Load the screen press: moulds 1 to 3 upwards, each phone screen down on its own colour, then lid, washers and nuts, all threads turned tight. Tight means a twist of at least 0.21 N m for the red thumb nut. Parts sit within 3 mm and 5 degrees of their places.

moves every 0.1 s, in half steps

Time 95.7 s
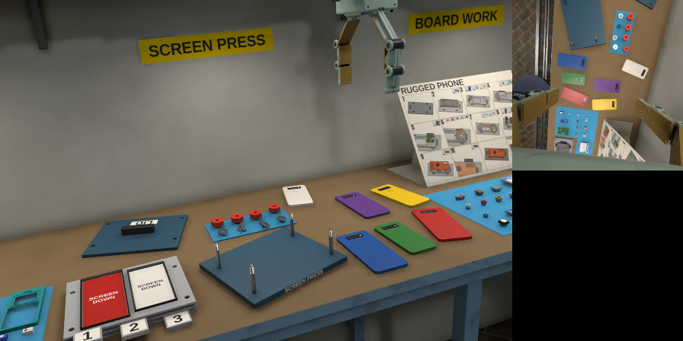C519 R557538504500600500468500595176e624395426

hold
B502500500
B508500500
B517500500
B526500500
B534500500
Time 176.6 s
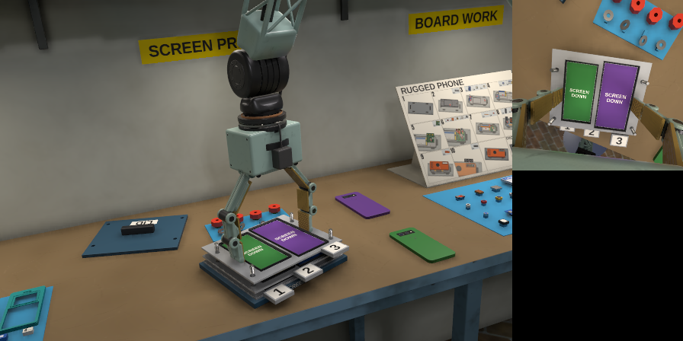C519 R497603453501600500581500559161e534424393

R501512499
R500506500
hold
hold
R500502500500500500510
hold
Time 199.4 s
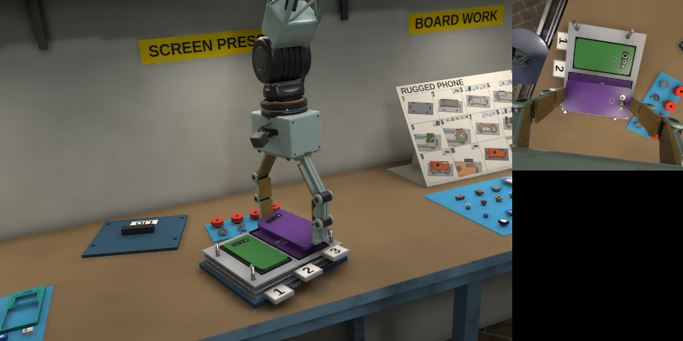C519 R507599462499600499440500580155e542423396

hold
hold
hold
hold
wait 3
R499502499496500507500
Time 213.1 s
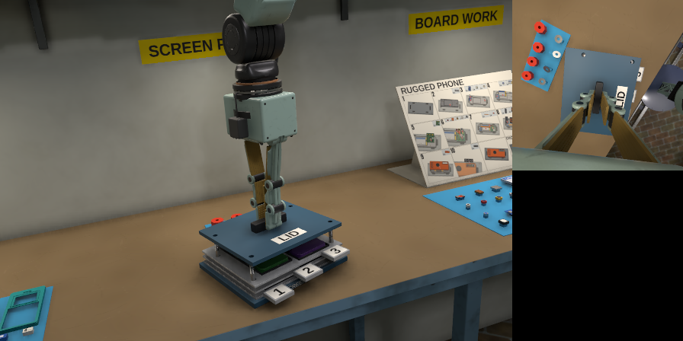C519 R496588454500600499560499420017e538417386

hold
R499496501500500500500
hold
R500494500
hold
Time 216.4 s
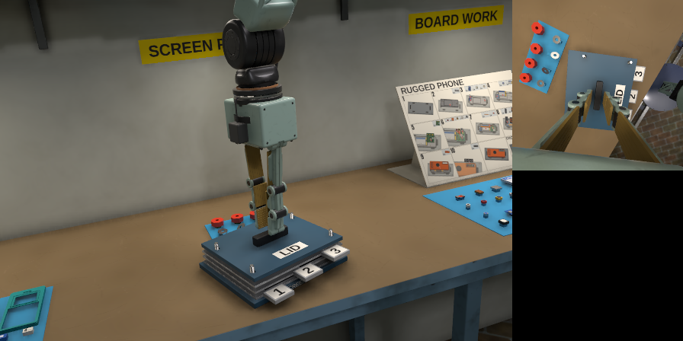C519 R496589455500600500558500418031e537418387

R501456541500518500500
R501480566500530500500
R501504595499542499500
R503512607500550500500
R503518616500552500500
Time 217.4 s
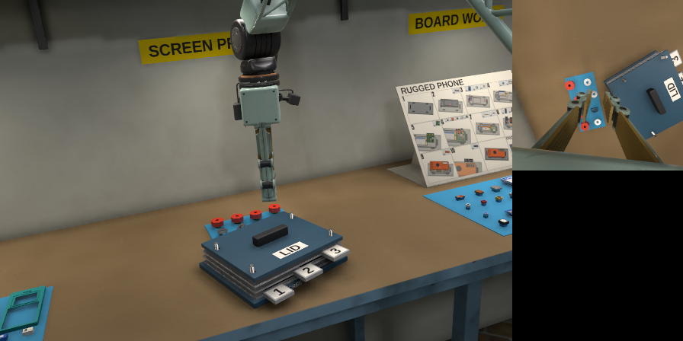C519 R497591497501600498494498400031e537436411

R500548517
R501558504
R500550500
R500534500
R500516500501500501500
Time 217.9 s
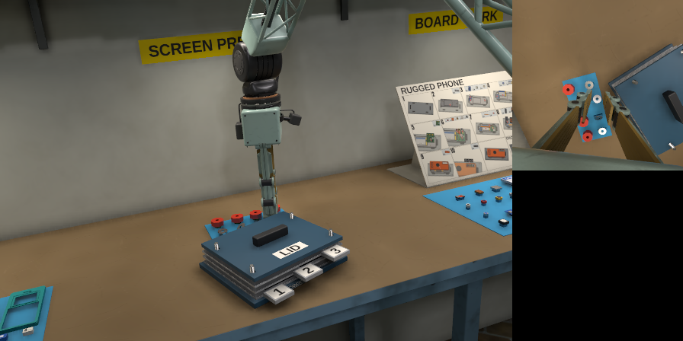C519 R497602498501600500492500400031e535442416

R501508499
R501502499
hold
hold
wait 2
R500508500
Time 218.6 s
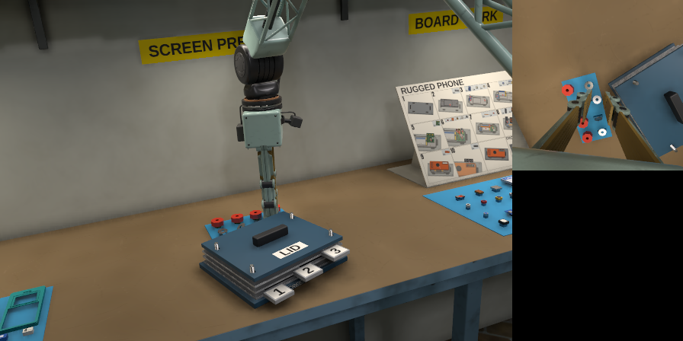C519 R497603498500600500492500400031e535442416

R503518500
R504528499
R503528500
R500522500
R499514501
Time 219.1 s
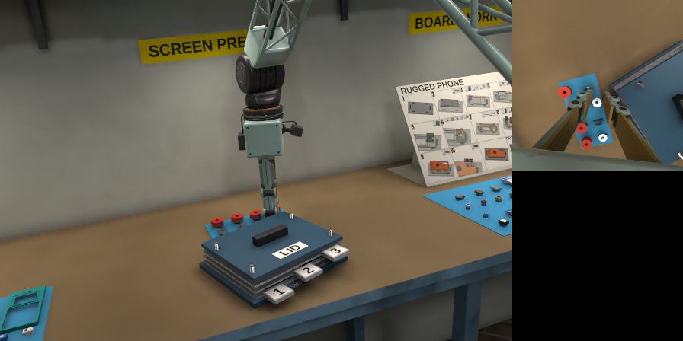C519 R497608498500600500492500400031e535444419

R500510500
hold
R500506497500500500469
R501504499
hold
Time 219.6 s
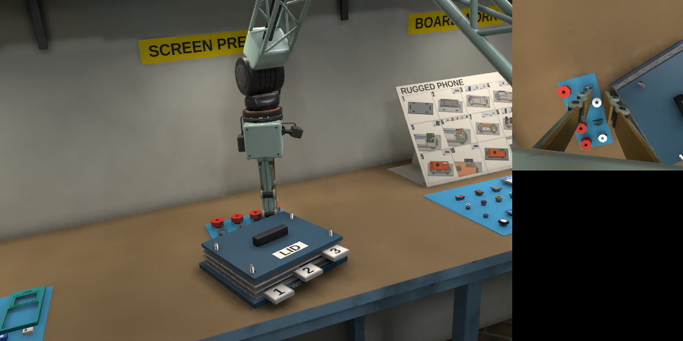C519 R497609498500600501492501400025e534444419

hold
hold
hold
hold
hold
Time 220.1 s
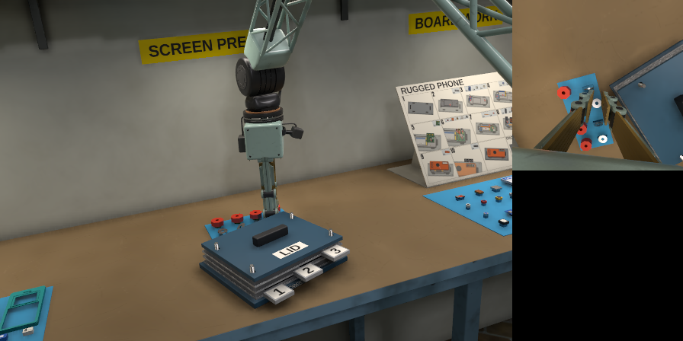C519 R497609498500600500492500400021e534445419

R506488500
R510472499
R510446499
R504430496499498499500
R497430480501494496500
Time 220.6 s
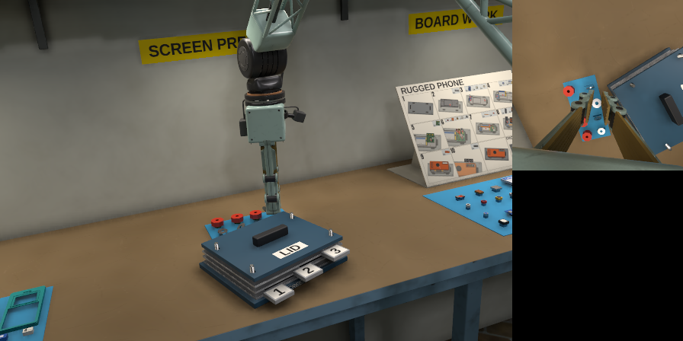C519 R499597497500600501493501400021e537439415

R492448458504486493500
R487466428510476487500
R484476405513466482500
R482482391513462479500
R483484387510462476500
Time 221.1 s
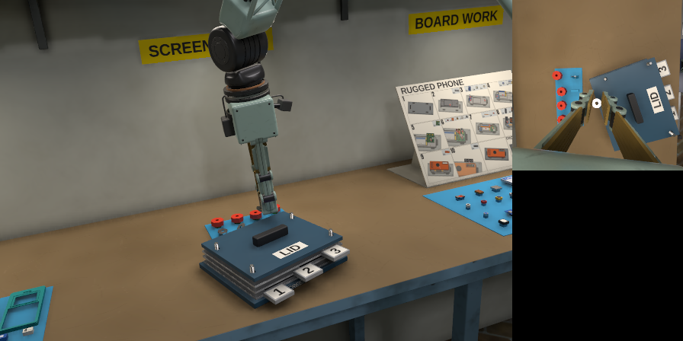C519 R495590476510599513519511402021e533426396

R483486387508464475500
R483490387507464473500
R483496387506464472500
R483500387504464473500
R482502388503464472500
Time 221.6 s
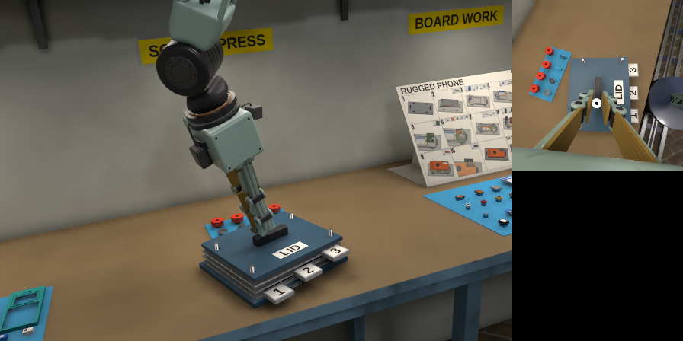C519 R491588447525593527552511416021e523418374

R484504391503466472500
R486508407500472475500
R489510424499478479500
R492510449497486486500
R494510469499492490500
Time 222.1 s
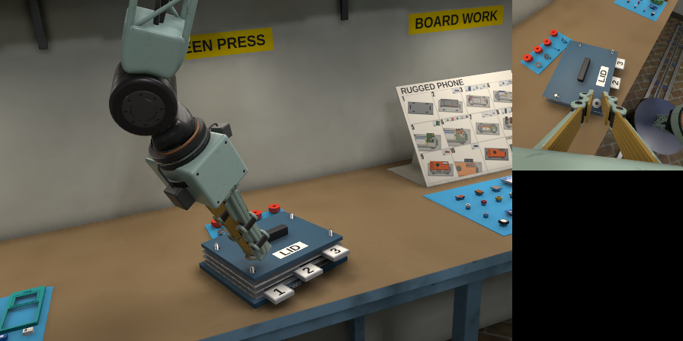C519 R488590427534587537571502429021e512417360

R499508484
R500506492497500497500
R500502497499500499500
hold
hold
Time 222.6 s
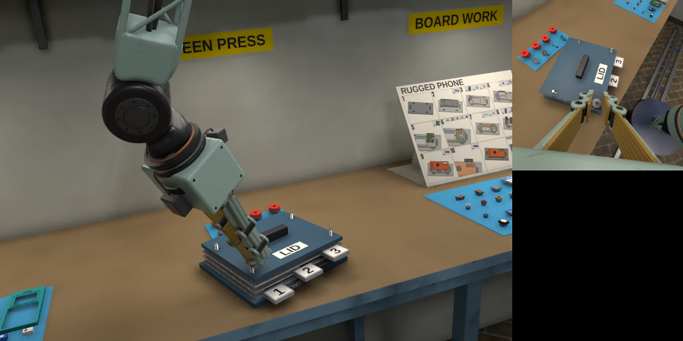C519 R488591426536586536571500430021e510418360

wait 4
R499502499
R499506499
R500510500
R500512500
R500512500
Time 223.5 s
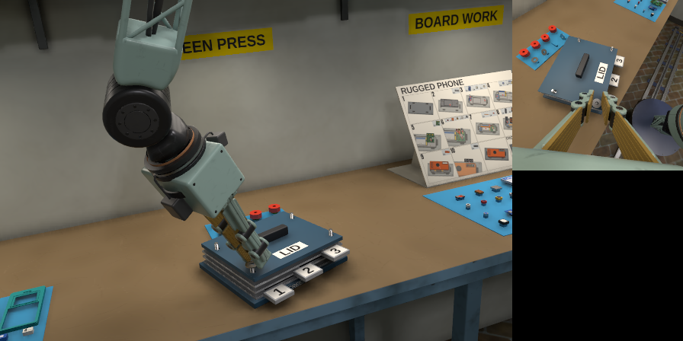C519 R487592426536586536571500430021e508419361

R500512500
R501510499
R501506499
R500502500
hold
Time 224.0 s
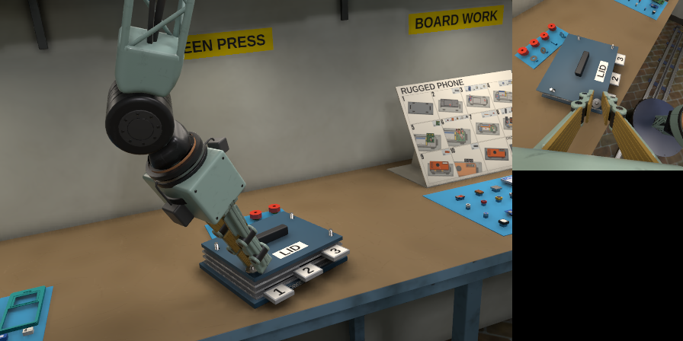C519 R487594426536586536571500430021e507420361

hold
R500500500500500500510
hold
hold
hold
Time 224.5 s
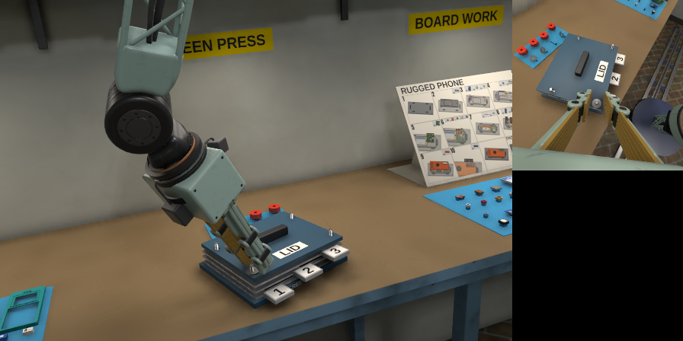C519 R487594426536586536571500430031e507420362

hold
hold
R500488503500498500500
R497476508497496500504
R492472528492488500500
R486478551483480500500
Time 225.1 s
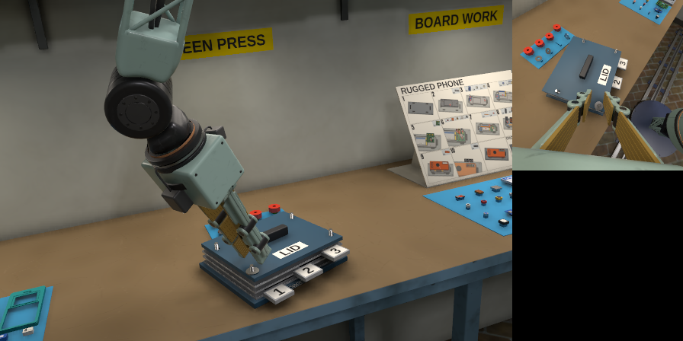C519 R486590429534587535575497434035e510418361

R480484571479472501500
R477488579476468501500
R475494582476464504500
R473498586477462506500
R475502588479460507500
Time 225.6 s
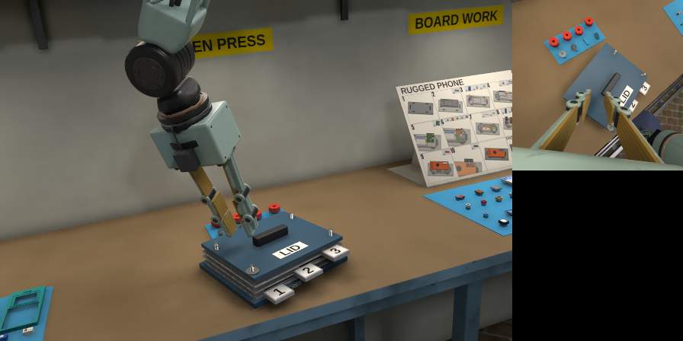C519 R480588450524594523591486461035e517420374

R473510589480460506500
R473514589482460507500
R472518588482458510500
R473524592480456511500
R473530592482456513500
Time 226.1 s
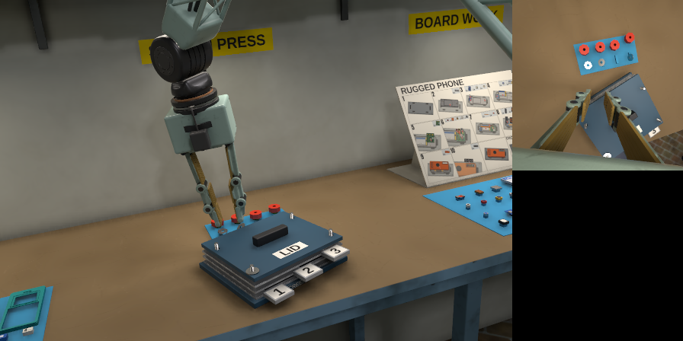C519 R473592473512599509599488499035e518430392

R472538593484456513500
R475538585487460513500
R479538569490468513500
R486530551494476511500
R490520533499484510500
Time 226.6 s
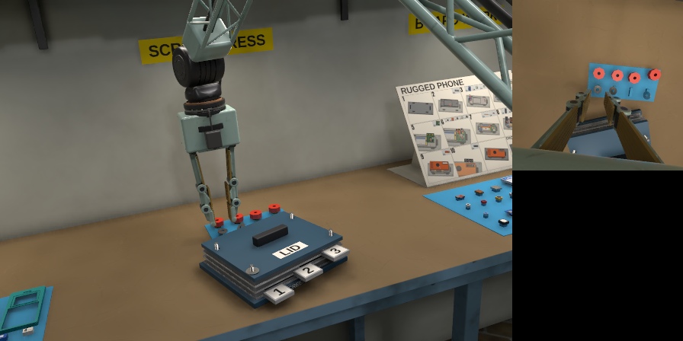C519 R468601491502600500596498529035e518445411

R493512518500490506500
R497506508
hold
R500502500501500501500
hold
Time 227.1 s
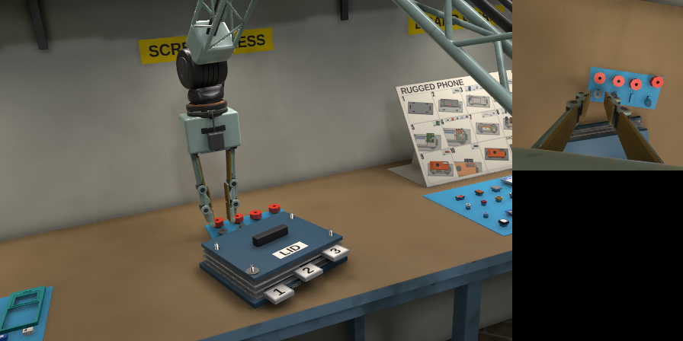C519 R467602493500600500595500532035e519447413

hold
hold
hold
R500508500
R500518500
R500528500
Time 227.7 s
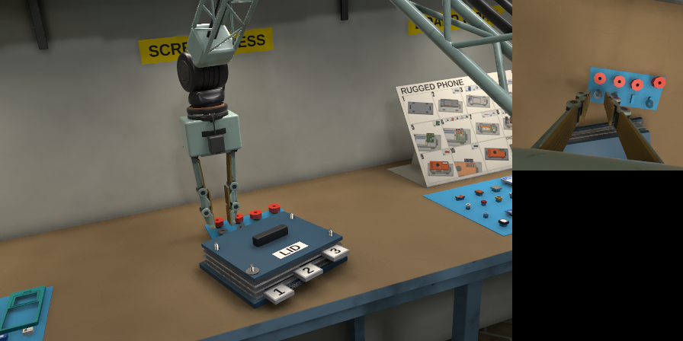C519 R467604493500600500595500532035e518448414

R500528500
R500522500
R500514500
hold
R500502500
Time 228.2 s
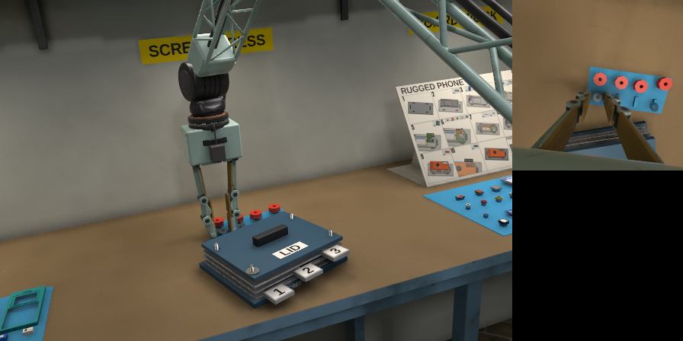C519 R467608493500600500595500532035e517450415

R500500500500500500465
hold
hold
hold
hold
hold
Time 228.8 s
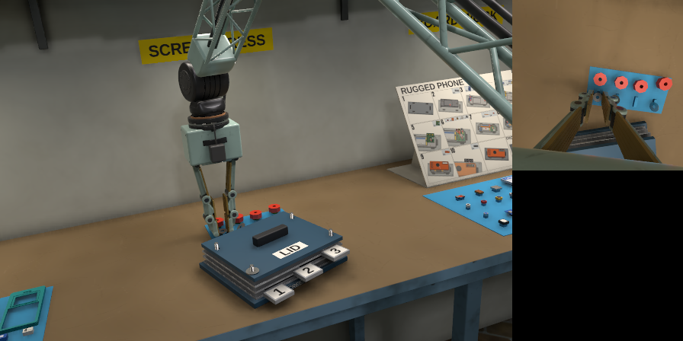C519 R467608493500600500595500532022e517451415

hold
hold
R501488499
R506476497
R523460492
R544452484
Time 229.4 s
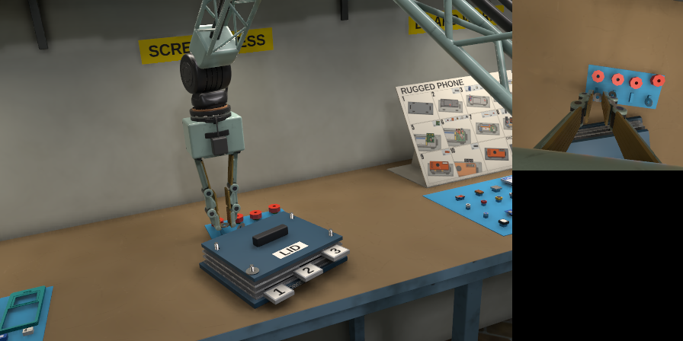C519 R470603492500600500595500532022e519447413

R568448477
R582452472
R591460469
R592464467
R592474467
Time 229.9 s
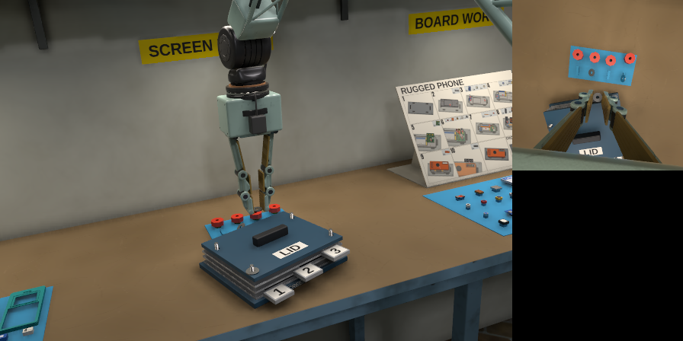C519 R492592484499600501595501531022e534432405

R589482470
R576492475
R561498479
R538506487
R523508494
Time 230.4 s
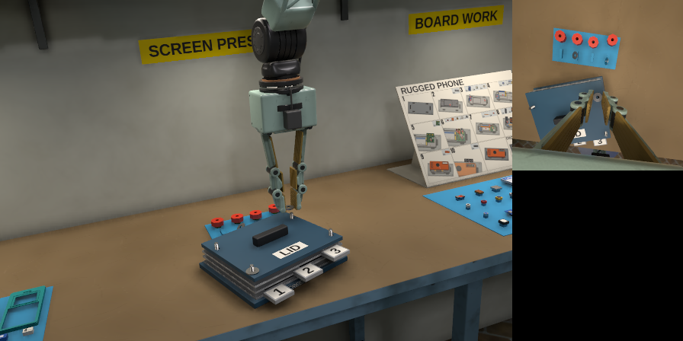C519 R508591478499600500595501531022e544425400

R510508499
R504506499
hold
hold
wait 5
R499504499
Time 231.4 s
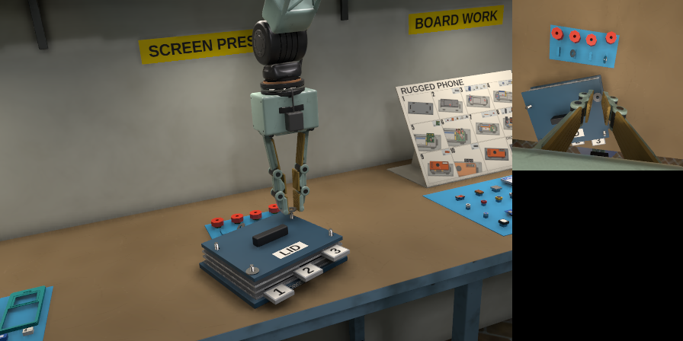C519 R508592478500600500595500532022e544425401

R499508499
R500512500
R500512500
R500512500
R500512500
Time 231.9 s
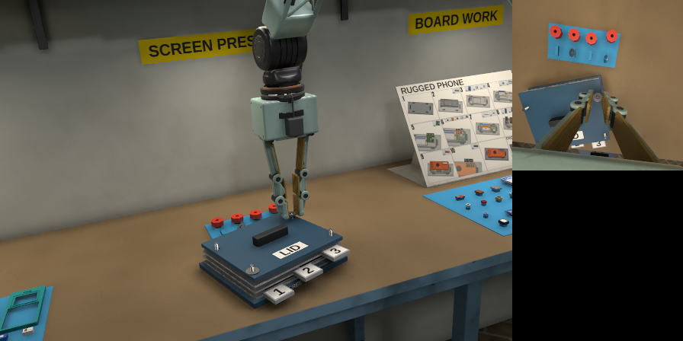C519 R508595478500600500595500532022e543427402

R500510500
R500508500
hold
hold
hold
R500500500500500500510
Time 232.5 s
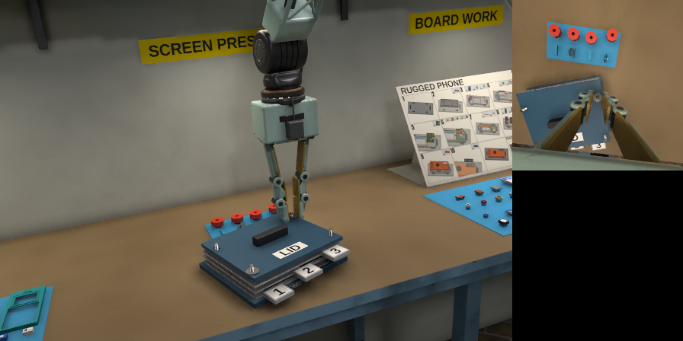C519 R508596478500600500595500532022e543427403

hold
hold
hold
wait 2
R499488501
R499476501
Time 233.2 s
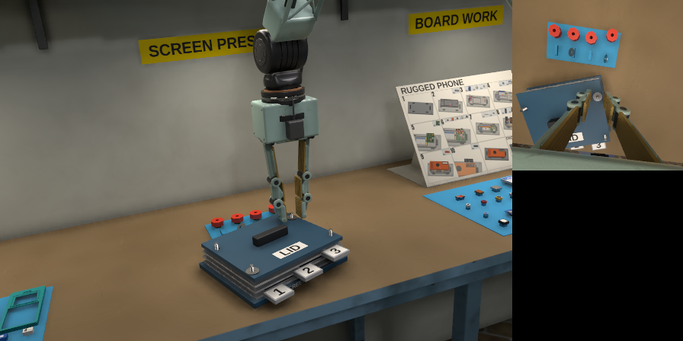C519 R508595478500600500595500532032e543427403

R499466510500500500503
R496468524
R489484551
R484506575
R483532588
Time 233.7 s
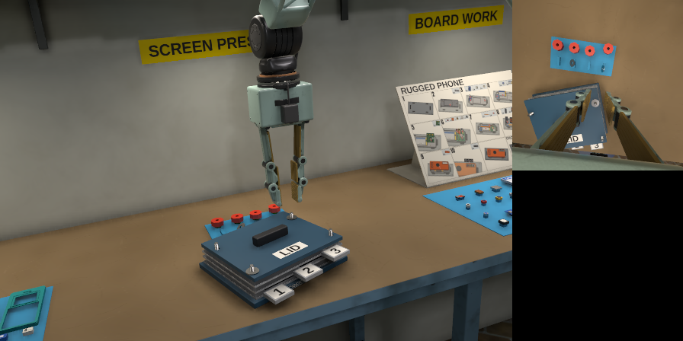C519 R506590487500600499595500531035e543429405

R484544583
R486548568
R490546552
R493534533
R497522520
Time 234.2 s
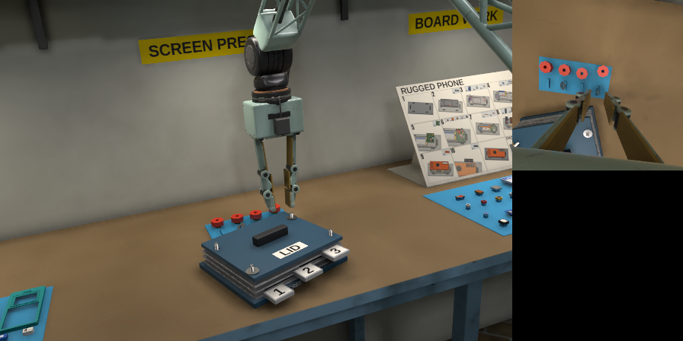C519 R503600503501600498595500532035e539443419

R499512510
hold
hold
hold
hold
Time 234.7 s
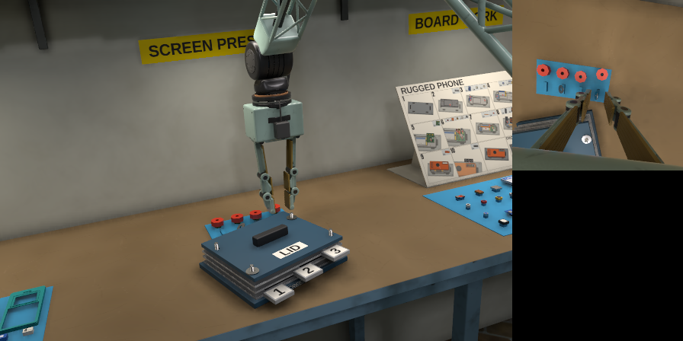C519 R503602504500600500595500532035e539443420

hold
hold
R500500500500500500540
R500500500500500500540
R500500500500500500540
R500500500500500500540
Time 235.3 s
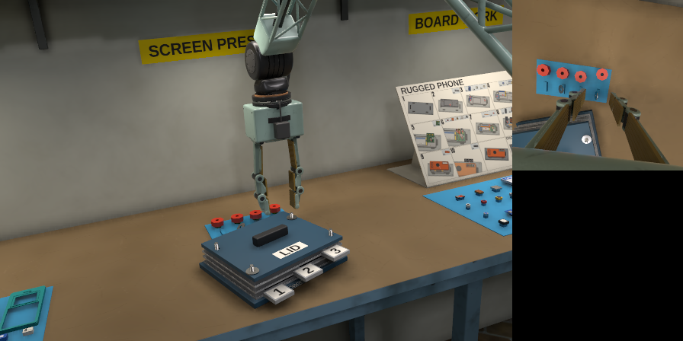C519 R503602504500600500595500532070e539443420

R500500500500500500540
R500500500500500500540
R500500500500500500540
R500500500500500500540
R500500500500500500530
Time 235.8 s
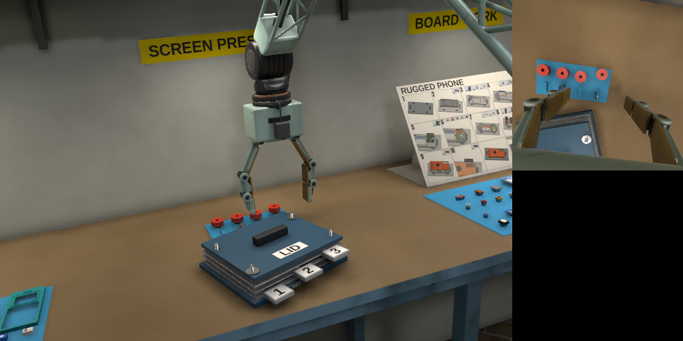C519 R503602504500600500595500532142e539443420

hold
hold
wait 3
R500502500500500500460
R500502500500500500460
R500500500500500500460
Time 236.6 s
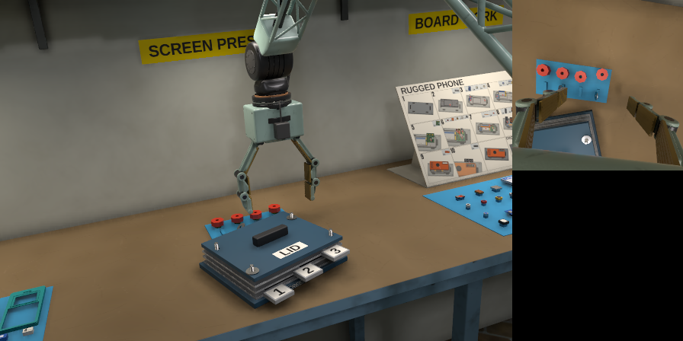C519 R503602504500600500595500532141e539443420

R500498500500500500460
R500500500500500500460
R500500500500500500460
R500500500500500500460
R500500500500500500473
